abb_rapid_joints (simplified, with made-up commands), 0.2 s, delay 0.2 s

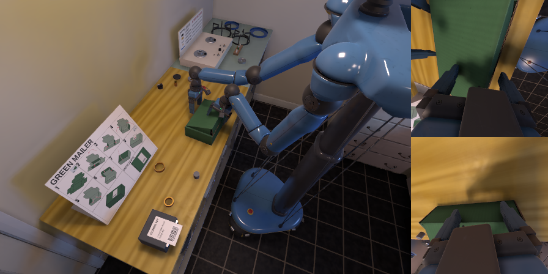R joints -12 41 49 11 -93 14, 632 -51 73, -8 18 -98, -3 -98 -17, 93. L joints -32 8 107 -9 -100 -62, 475 8 108, 29 0 -96, -96 3 -29, 94. Torso joints 828. Base. Camera 224 821 1003, 22 -58 -79, -92 -39 3
T_ROB_R: MoveAbsJ [-12.4,41.1,49.2,11.0,-92.7,14.1], v10, fine, tool0;
T_ROB_R: g_MoveTo 93.0;
T_ROB_L: MoveAbsJ [-32.2,7.7,107.1,-9.1,-100.2,-62.1], v10, fine, tool0;
T_ROB_L: g_MoveTo 94.0;
Set_torso [828.1];
Set_base [0.0,0.0,0.0];

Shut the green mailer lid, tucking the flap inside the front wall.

T_ROB_R: MoveAbsJ [-12.4,41.2,49.1,11.0,-92.7,14.1], v10, fine, tool0;
T_ROB_L: MoveAbsJ [-30.4,10.4,100.7,-4.7,-103.8,-62.6], v150, fine, tool0;
T_ROB_L: g_MoveTo 93.8;
Set_base [0.0,0.2,0.0];
